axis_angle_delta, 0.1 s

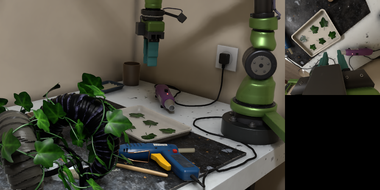R 297 -103 928, 0 1 -100, 20 -98 0, 31. Camera 410 1141 1194, -7 -96 -29, -100 6 5

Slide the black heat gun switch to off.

position: -2.1 -4.5 -1.5; rotation: 0.00 0.00 1.00 6.0; gripper: 0.0
